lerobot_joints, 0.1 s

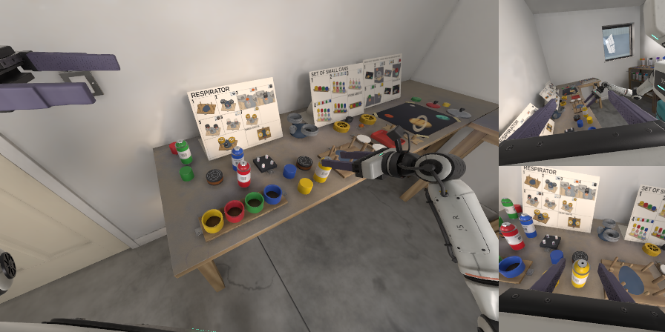R joints 23 35 -7 101 -123 65 -19, 616 -250 134, 69 45 -57, 55 -84 0, 80. L joints 28 46 29 110 -58 87 -28, 404 269 451, 37 -93 -7, -93 -37 -2, 128. Torso joints 380. Base. Head 6 45. Camera 151 8 532, 71 7 -70, 10 -99 0
{"right_j1.pos": 23.2, "right_j2.pos": 34.7, "right_j3.pos": -7.1, "right_j4.pos": 100.7, "right_j5.pos": -122.6, "right_j6.pos": 64.9, "right_j7.pos": -19.4, "right_grip.pos": 63, "left_j1.pos": 27.7, "left_j2.pos": 46.4, "left_j3.pos": 29.3, "left_j4.pos": 110.4, "left_j5.pos": -58.3, "left_j6.pos": 87.2, "left_j7.pos": -28.0, "left_grip.pos": 100, "t1.pos": 380.5, "forward.pos": 0.0, "left.pos": 0.0, "turn_left.pos": 0.0, "pan.pos": 5.8, "tilt.pos": 44.8}

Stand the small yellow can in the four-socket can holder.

{"right_j1.pos": 23.4, "right_j2.pos": 32.5, "right_j3.pos": -8.6, "right_j4.pos": 96.8, "right_j5.pos": -123.8, "right_j6.pos": 62.1, "right_j7.pos": -22.0, "right_grip.pos": 63, "left_j1.pos": 27.7, "left_j2.pos": 46.4, "left_j3.pos": 29.4, "left_j4.pos": 110.4, "left_j5.pos": -58.3, "left_j6.pos": 87.2, "left_j7.pos": -28.0, "left_grip.pos": 100, "t1.pos": 380.4, "forward.pos": 0.0, "left.pos": 0.0, "turn_left.pos": 0.0, "pan.pos": 5.8, "tilt.pos": 44.8}
